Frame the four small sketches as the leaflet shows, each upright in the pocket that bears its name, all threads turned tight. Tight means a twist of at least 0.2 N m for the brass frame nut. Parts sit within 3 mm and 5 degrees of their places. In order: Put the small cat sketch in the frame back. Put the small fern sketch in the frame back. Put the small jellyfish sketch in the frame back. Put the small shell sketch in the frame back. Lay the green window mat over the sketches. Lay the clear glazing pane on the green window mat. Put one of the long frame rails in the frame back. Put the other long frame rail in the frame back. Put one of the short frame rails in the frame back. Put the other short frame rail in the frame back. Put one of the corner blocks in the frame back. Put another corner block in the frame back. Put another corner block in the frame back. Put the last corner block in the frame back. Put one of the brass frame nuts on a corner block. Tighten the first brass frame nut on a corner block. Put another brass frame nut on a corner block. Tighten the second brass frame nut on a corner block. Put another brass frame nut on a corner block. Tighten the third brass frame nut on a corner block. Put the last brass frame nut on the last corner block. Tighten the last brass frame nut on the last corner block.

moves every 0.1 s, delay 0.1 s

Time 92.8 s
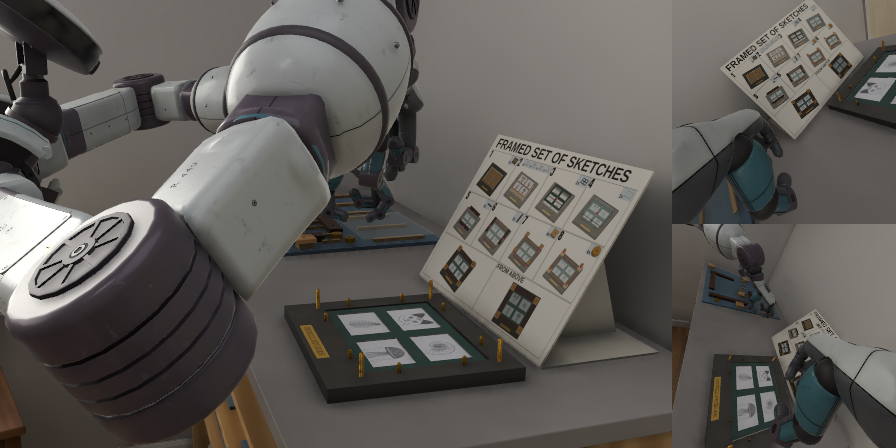C514 R515546480501600503537497593023t524527634i525586636m508555593e474542357 L508583591504600500401504514016t524467633i526416635m508446593e386534661

R496517562502500499500t501505500i502491496m500500497e536497533 L503501562499508499500e469511509
R495516562t500497499i500499500m500499500e536497536 L506501562499508498500e477509506
R494516562502500499500t500501498m500500501e536497540 L508500561499507498500
R494516563t500503499e536499544 L510501561500507498500
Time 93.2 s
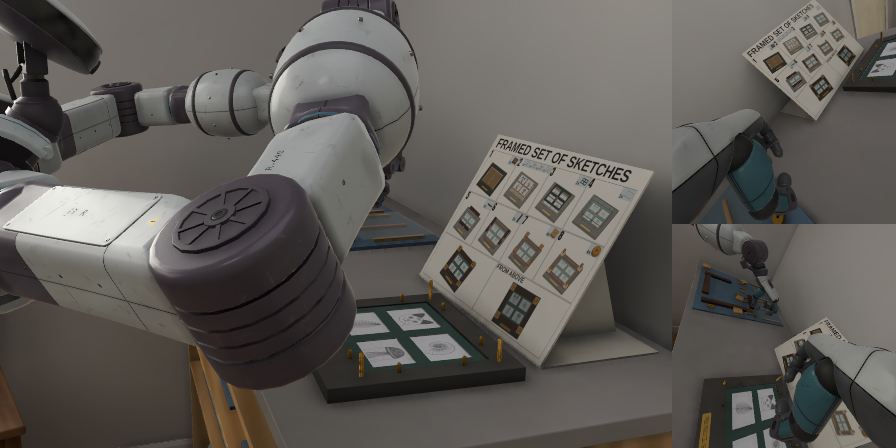C514 R512553507502600504537495593020t524528634i526582635m508554593e490541373 L510583618507600498404507526016t524467633i526416635m508446593e375539664

R494516563502500499500t501507498i501495498m500500499e535501548 L512501561500508498500
R494516563t501513496i502487495m500499496e533500551 L512500561500508498500
R494516562502501499500t500501500i500502500m500500501e530501553 L512501561499507499500
R494515563m500500502e527500554 L512500560499507498500
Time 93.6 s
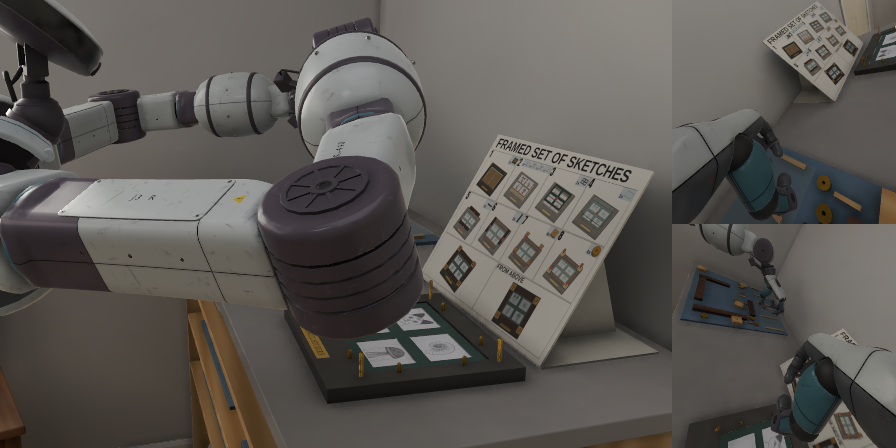C514 R509560533502600506538494592006t525538631i527575632m509554591e504540396 L516583644509599496407510536016t524467633i526416635m508446593e376543665

R494515563502500499500m500501502e524501556 L512501560500507498500
R495515563e521502557 L512500560500507498500
R499516562502500499500e518505556 L512502560500507499500
R503516563e514504558 L512503558500507499500
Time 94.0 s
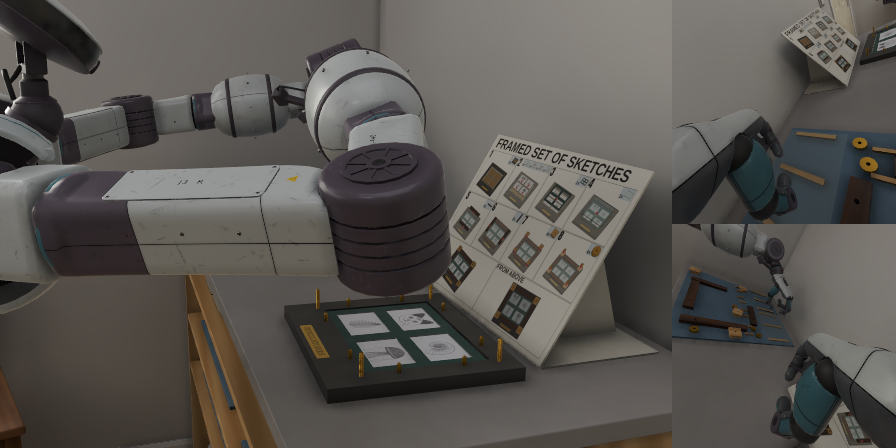C514 R507566560503600507537492592016t524533633i526584635m508555593e513541421 L521582670512599493412514546017t524467633i526416635m508446593e386545662

R506515563502501498500e511505558 L511508554500507499500
R510513562e508506556 L509514540500505499500
R514515561502500499500e505508555 L505527525501503500500
R521513560502500499500e502507552 L503528513
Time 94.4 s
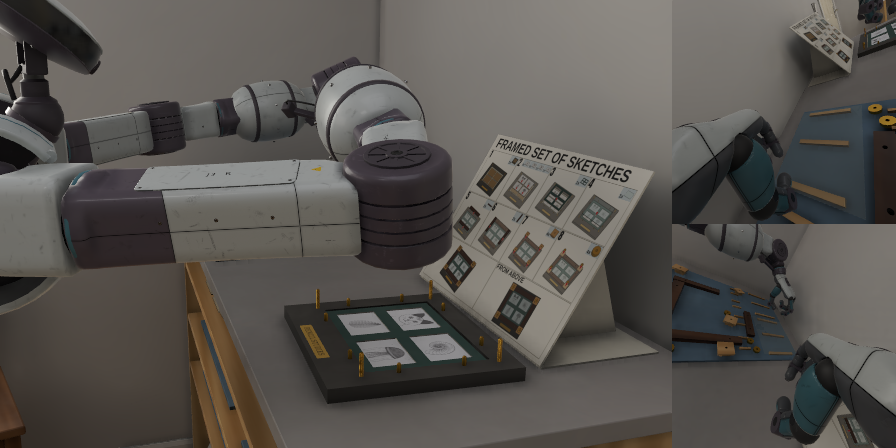C514 R511573587503600508538491592016t524533633i526584635m508555593e517543446 L524589688513599491417516553017t524468633i526416635m508446593e401549658

R524512558503500498500e499506552 L501526505
R528511556e497508550 L500516500
R533510555e495508549
R536511553502501499500e493507549
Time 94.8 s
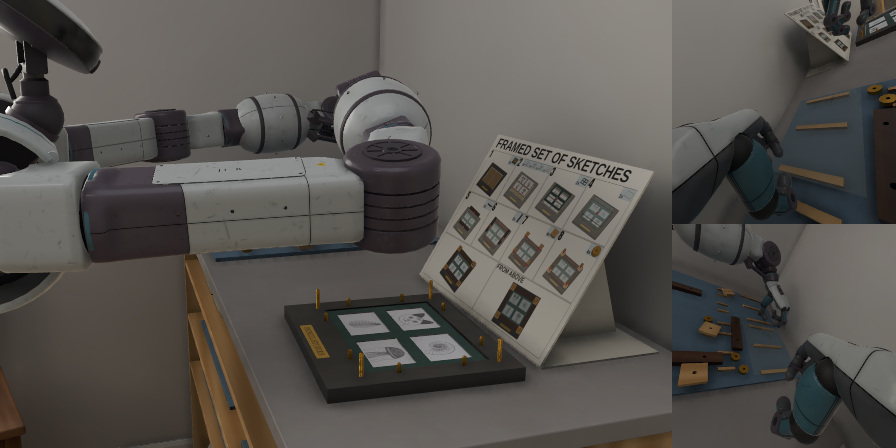C514 R522578612504599510537490592016t524533633i526584635m508555593e515546468 L524597690513599492417515553017t524468633i526416635m508446593e402552657

R537511552e489506549
R535512549502501498500e487507548
R531516544e486509545
R523527531502500498500e490515532
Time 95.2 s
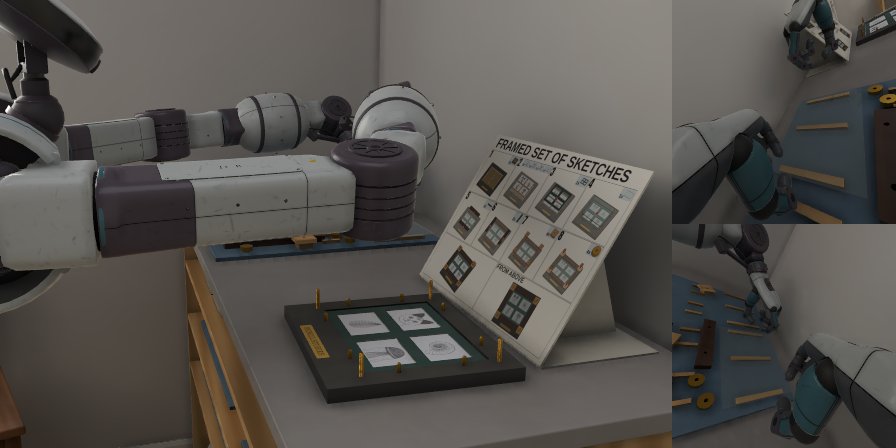C514 R536584632504599510538489592016t524533633i526584635m508555593e510549490 L524597690512599492417515553017t524468633i526416635m508446593e402552657

R515531519e494516518
R508531508502501498500
R503527502
R501517500
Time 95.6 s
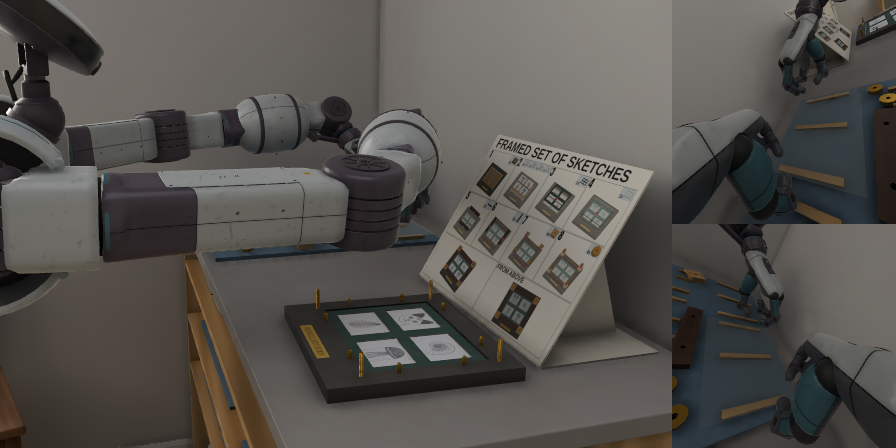C514 R540597638505599512538487592016t524533633i526584635m508555593e508556494 L525596689512599492417515553017t524468633i526416635m508446593e402552657

hold
R500500500
hold
L500501500
R500505499 L500506499
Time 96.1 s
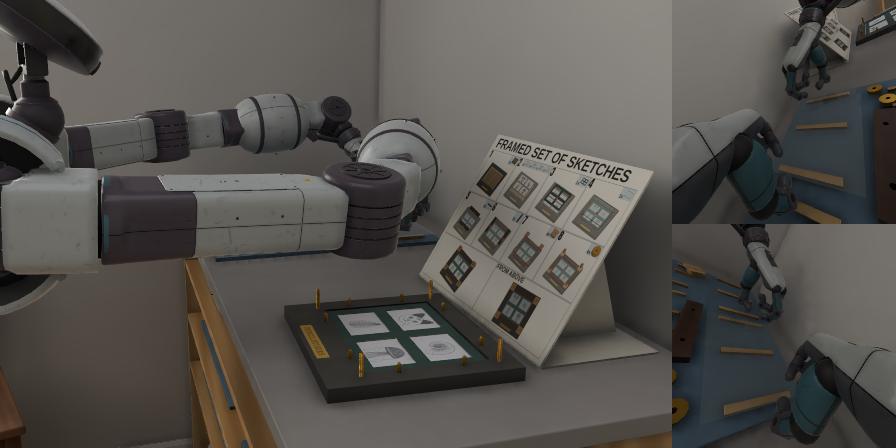C514 R540598638506599513538486592016t524533633i526584635m508555593e508557494 L524596690512599492417515553017t524468633i526416635m508446593e401552657

R500510499 L500512498
R500513499 L500515499
R500511500 L501514500
R500508500 L500510500
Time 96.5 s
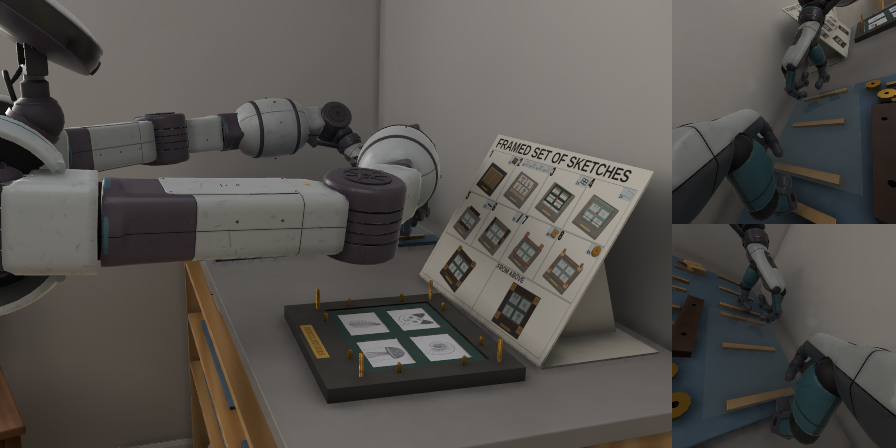C514 R540602637506599513538486592016t524533633i526584635m508555593e508559493 L524601689512599492417515553017t524468633i526416635m508446593e401555657

R499505500 L500506500
R499503500 L500503500
R500502500
R501502501 L500502500
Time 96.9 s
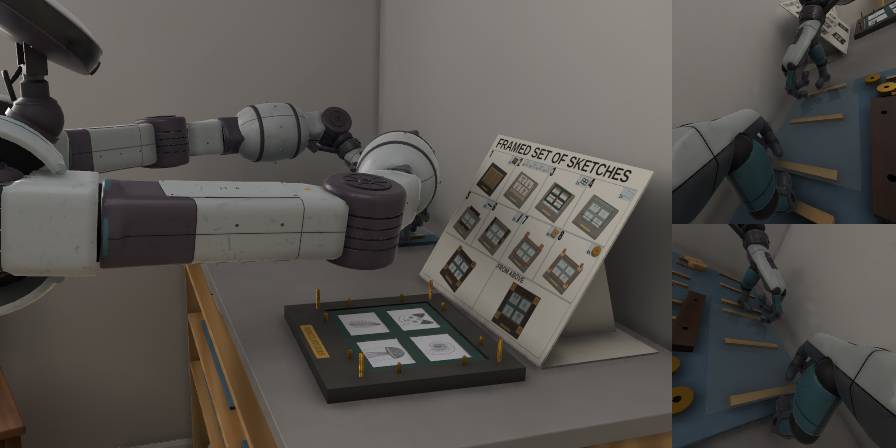C514 R540604637506599513538486591016t524533633i526584635m508555593e508560493 L525603689512599492417514553016t524467633i526416635m508446593e401555657

L500501500
Ri500500501
R500502500
hold
Lt501500501
Ri499500501
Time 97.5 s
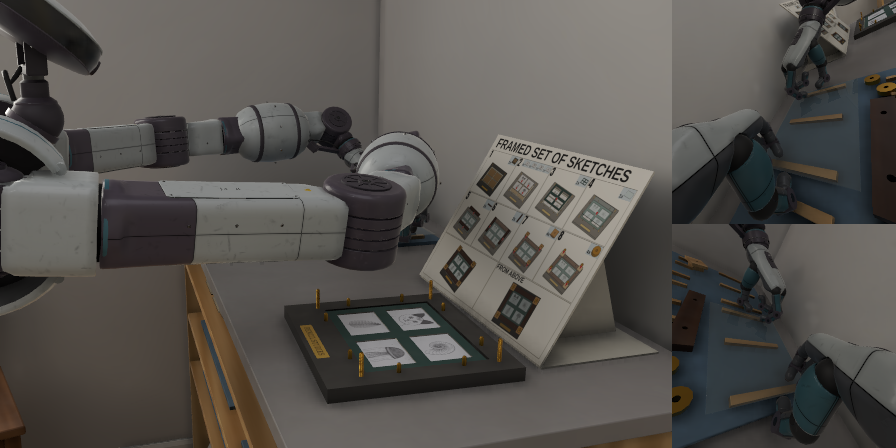C514 R540604638506599513538486591016t524533633i525584635m508555593e508561493 L524603689512599492417514553016t524467634i526416635m508446593e401555657

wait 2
R500502502 L501501499
R499501504 L502500497
R498501505 L502500495
R499501505 L501500495
R499501505 L501501495
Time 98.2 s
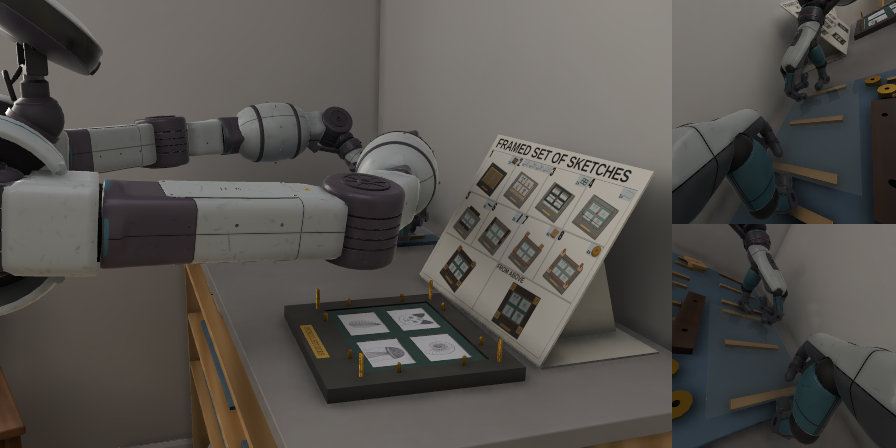C514 R539604639506599513538486591016t524533633i526583635m508555593e507560495 L525603688512599492417514553017t524468634i526416635m508446593e401555658

R499501505 L502501496
R499502504 L502502497t502499499
Lt503498499
R499503504i500500499 L502502497
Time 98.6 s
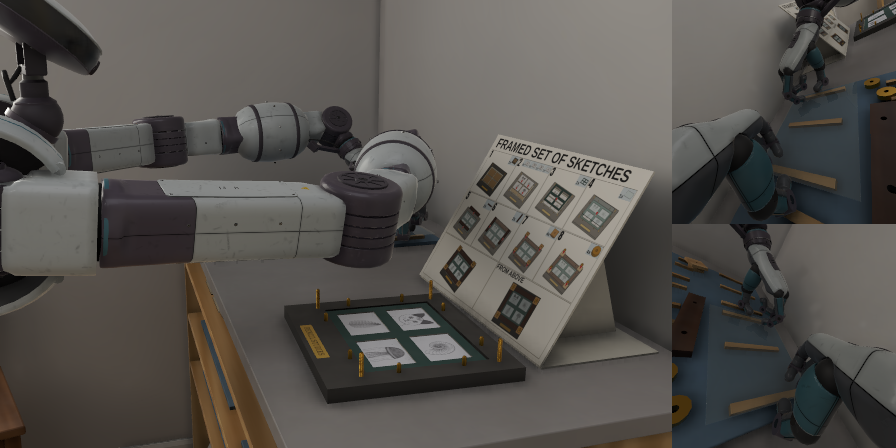C514 R539604640506599513538486592017t522532634i525584636m508555593e507560496 L525603687512599492417515553018t522469634i526416635m508446593e400555658

Rt503502499 L503502497t503497499
Lt504497499
R499503504t504503499 Lt504496499
L502502497t504496498
Lt505495498
Rt504504499
Rt505504499
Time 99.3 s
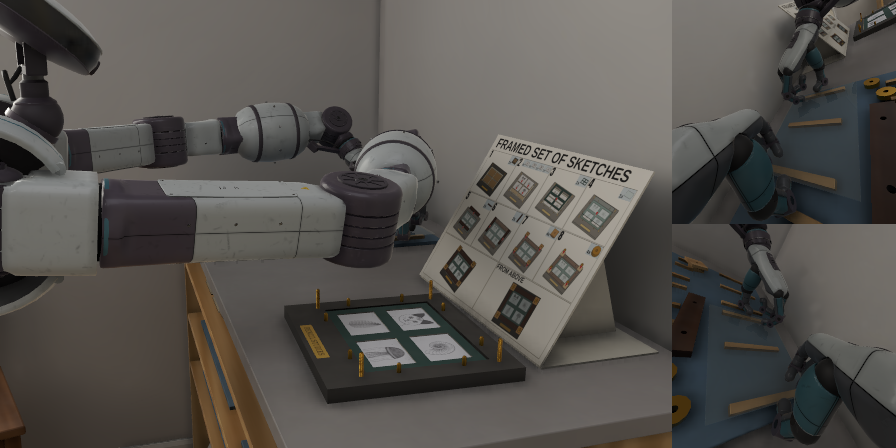C514 R539604640505599512538486592018t523531634i526584635m508555593e507560496 L525603687512599492417515553018t523469634i526416635m508446593e400555658

R499502504t505505499 Lt505494498
R498500504 L503500497
R498497504 L503496497t506494498
R498489504t505506498 L502488497t506493498
R497482504 L502482497
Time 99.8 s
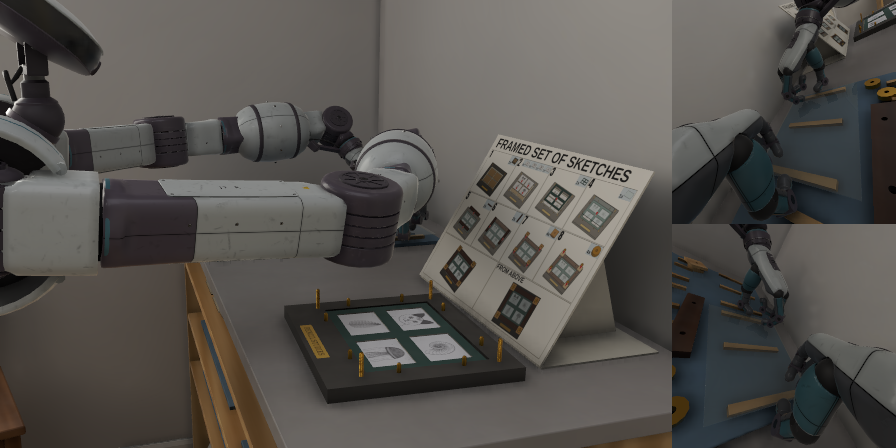C514 R540602640505599512538487592018t523530634i526584635m508555593e507560496 L525601687512599492417515553018t524469634i526416635m508446593e400555658

R496485503t505507497 L501485496
Rt505508497 Lt505492497
R498499504
Lt505491497
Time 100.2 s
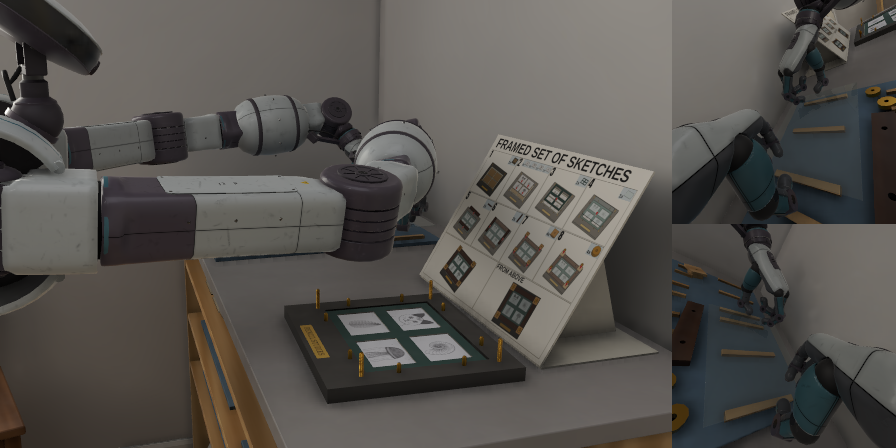C514 R539599640506599512538486592018t523531634i526584635m508555593e507558496 L525597687512599492417515554018t524469634i526416635m508446593e400553658

Rt506509496 Lt505491496
hold
R497496503t506509496 L502497495t505490496
R497489503t506509496 L502490495
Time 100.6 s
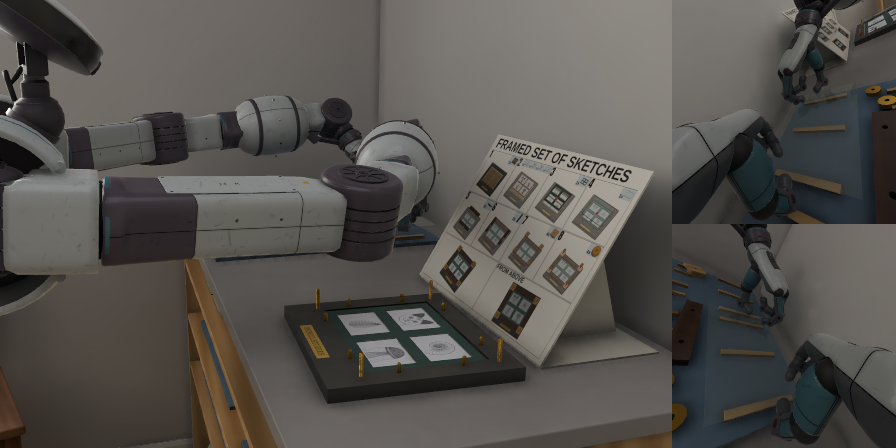C514 R540598640506599512538487592017t524531633i526584635m508555593e507558496 L525597687512599492417515554018t524469633i526416635m508446593e400553658

R496480501t506510496 L501482493
R491475493e504485491 L497476484t505491497e487489505
R486476483e508485480 L492476474e477489509
R481483472e512492468 L487483463t505491498e468493510
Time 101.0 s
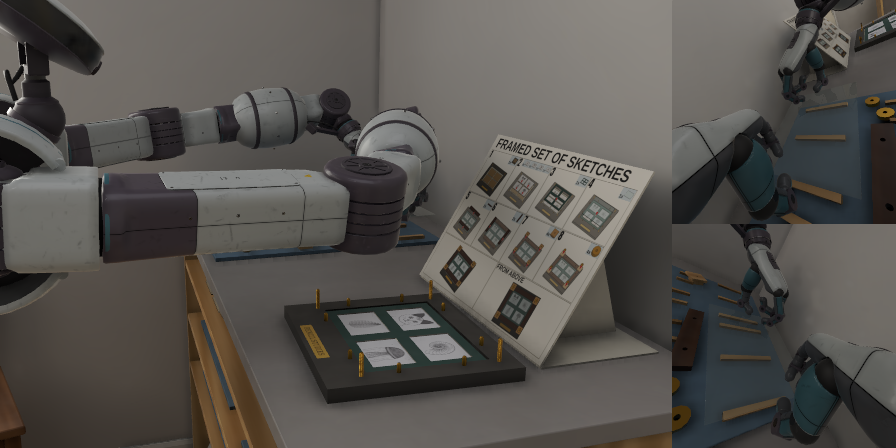C514 R537590635506599512537486592017t524532633i526584635m508555593e509553491 L523589683512599492417515554018t524469633i526416635m508446593e395549660

R477491464e513498460 L483493455e461498511
R475497460e512500457 L481498451e460500510
R475499460500501501500e510500458 L481500451499501499500e465500508
R475499460t506509497e507501460 L480500451
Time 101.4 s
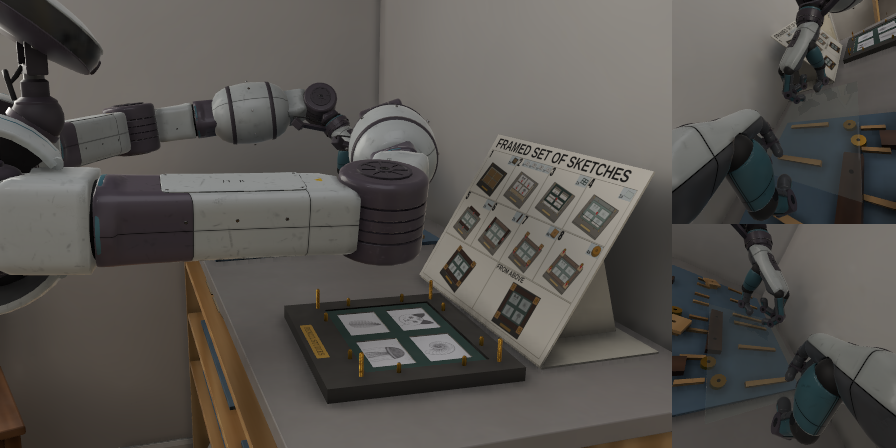C514 R529588617507599513538485591016t524532633i526584635m508555593e515553472 L514587665513599493417514554018t523469634i526416635m508446593e379549664

R475499459e506500461 L480499450
R475498459e504499461 L480499450t506490497
R475500459e502500463 L480501450
R478498459499501501500e501499461 L482499450
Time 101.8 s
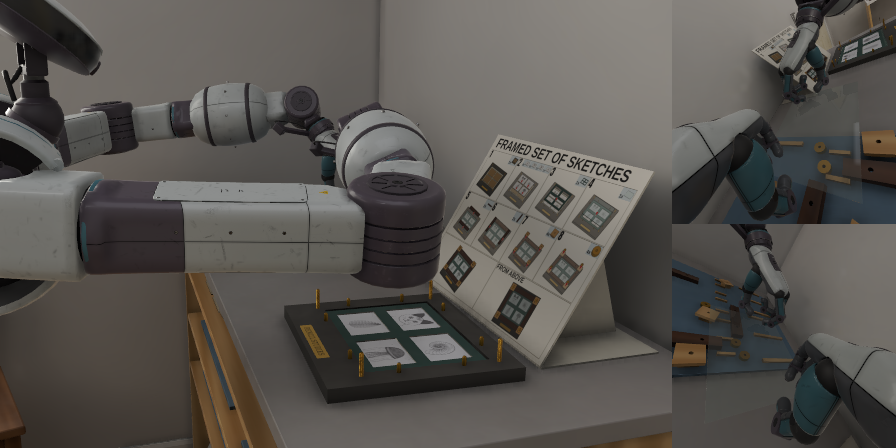C514 R519588599507599513538485591016t524532633i526584635m508555593e517554453 L505587646513599493417515554019t523470635i526416635m508446593e367548666

R479500457499502501500e500500460 L483500449
R482499456e498500460 L487499448499501500500
R485498456e496499459 L490499447
R490499455t507509497e494499457 L494500446t507489497
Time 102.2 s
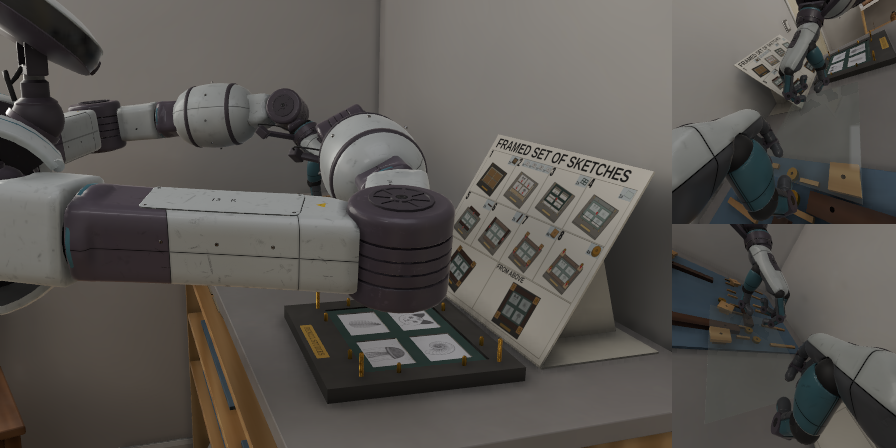C514 R512588578507599513539485591016t524532633i526584635m508555593e516554434 L499587626513599493418515555019t523470635i526416635m508446593e362547666

R494500454499501502500e492499456 L497500446
R499500454e490499455 L503499446
R504500454e487499454 L508500446
R509499456500501501500t506510497e485499455 L514500447499501500500t507489496
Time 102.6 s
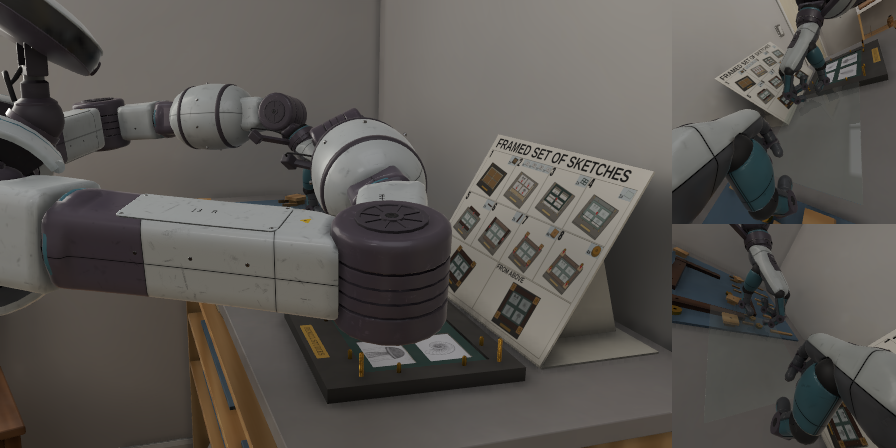C514 R513588558506599513540486591017t524532634i526584635m508555593e511555413 L499587605513599492418515556020t523471635i526416635m508446593e368546666

R514499457500502500500e483499456 L518499449
R519500459e483499460 L522500451
R523499461e483498464 L526499452
R524500461e482499466 L527500453t507489497
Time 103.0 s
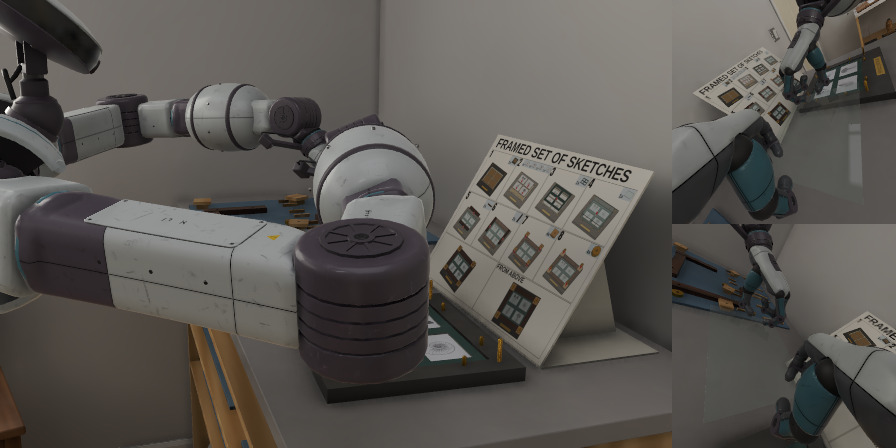C514 R521588539507599513541486590017t524531634i526584635m508555593e503554394 L508587586512599492419515557020t523471635i526416635m508446593e384544663

R523499461500501501500e480498465 L526499453500500499500
R520499459 L524499451
R518499458 L521499450
R516499457500502500500 L518500449
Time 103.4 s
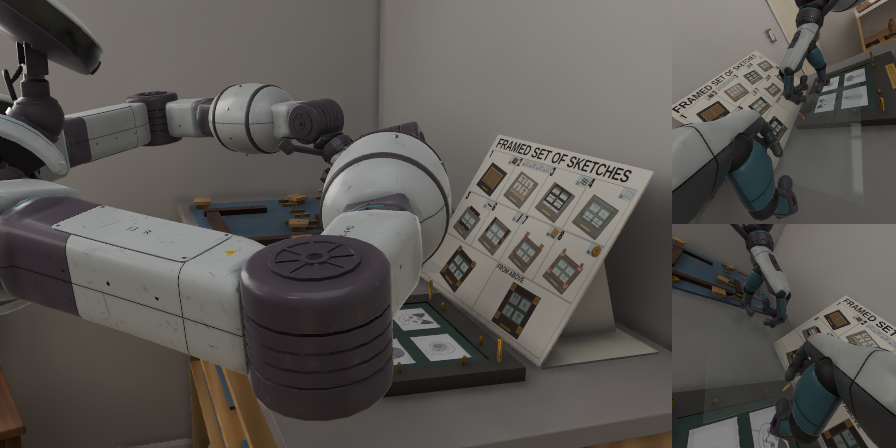C514 R531588520506599512541486590017t524531634i526584635m508555593e494554378 L518587567512599492419515557020t524471635i526416635m508446593e402542657

R513499456 L516500448e539493481
R509499455 L512499447e537490480
R505499455 L507498446500500499500t507490497e536493479
R501499454 L503499446e534496479
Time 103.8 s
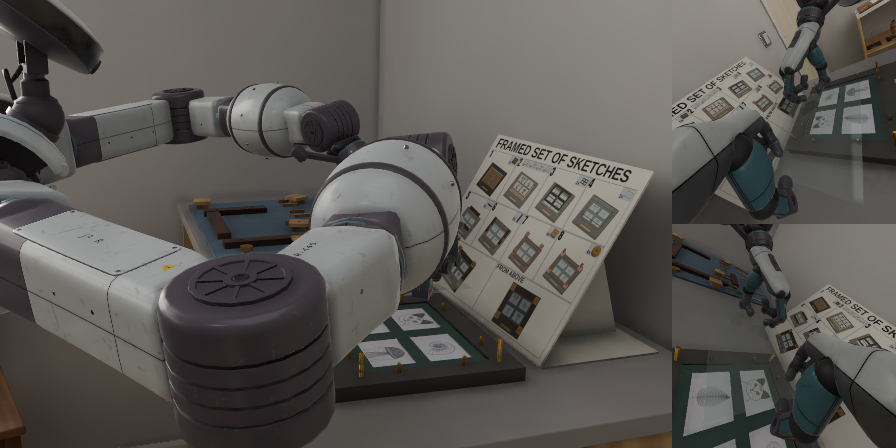C514 R536588500506599512542486590017t524531634i526584635m508555593e481553364 L523587547512599492420515558020t524471635i526416635m508446593e417539649

R498500455500502501500 L501500447e533496478
R497502458 L500502450499500500500e531495477
R496506463500501500500 L499506454e528497478
R497513474 L500513465
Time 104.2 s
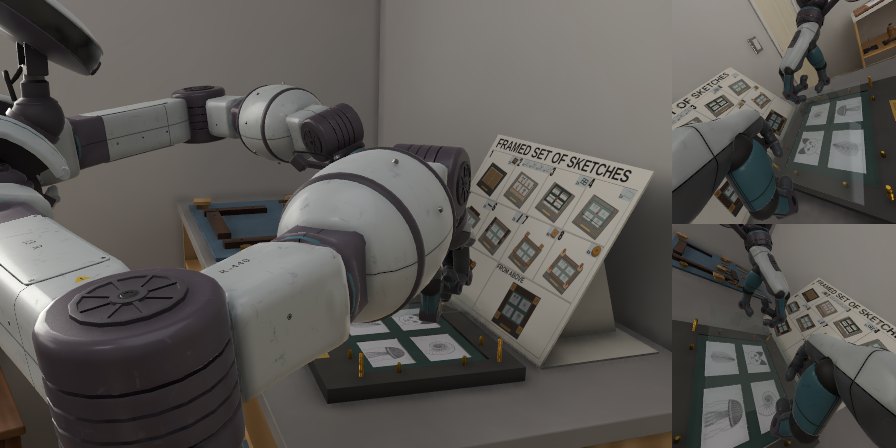C514 R536589480507599513543486589018t524531634i526584635m508555593e466551351 L523588528512599491420514558020t524471635i526416635m508446593e429538641

R498521485t505511496 L500521477
R499523495 L501523487
R499520501 L501520493
R498511503 L500511495
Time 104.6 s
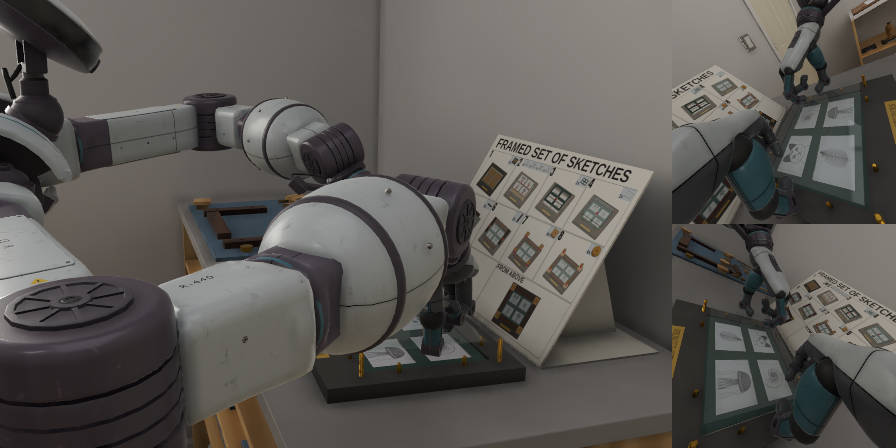C514 R536598475506599512542486589017t524531634i526584635m508555593e462552348 L524597523512599491420514558020t524471635i526416635m508446593e433543638

Rt506511497
L500499495500499499500
R499500504
hold
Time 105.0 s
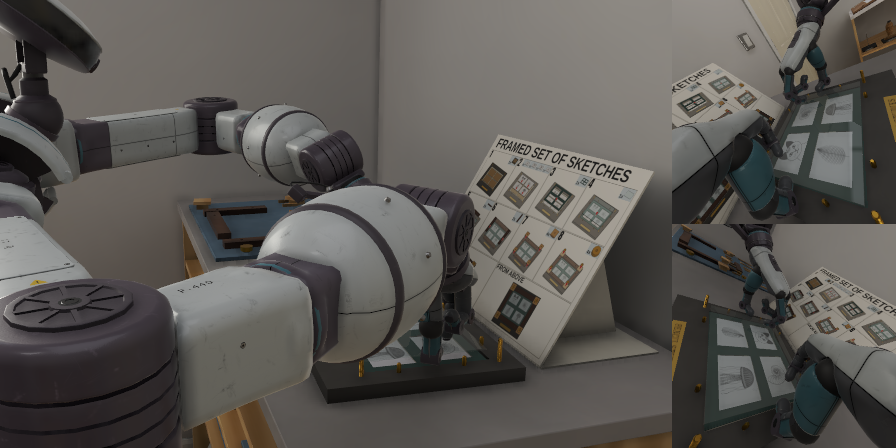C514 R535599475506599512543486589017t524531634i526584635m508555593e462552348 L523598522512599492420515558020t524471635i526416635m508446593e433544638

hold
L500499496
Lt506490497
R501501501 L500501497
R503503499 L500503497
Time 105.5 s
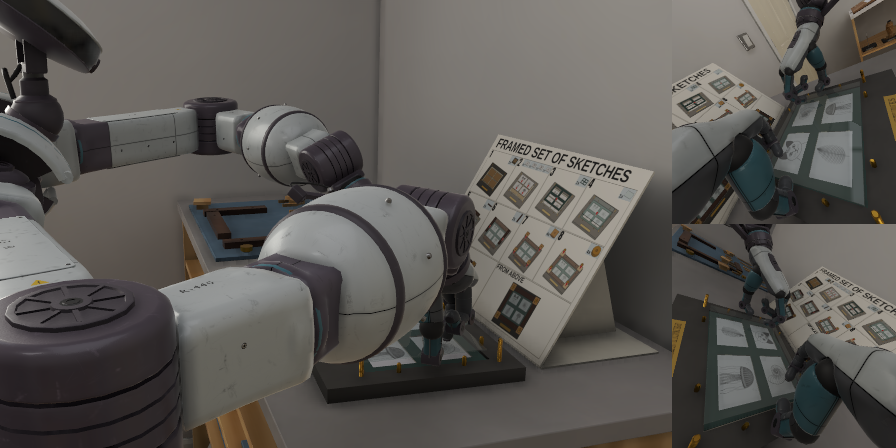C514 R536600475506599512542486589016t524532634i526584635m508555593e462552348 L523599523512599491420515558020t524471635i526416635m508446593e433544638

R502504500 L500504497
R500505502t505508497 L501504497t505491497
R499504503t505507497 L500504497
R498503503 L500503497t504491497
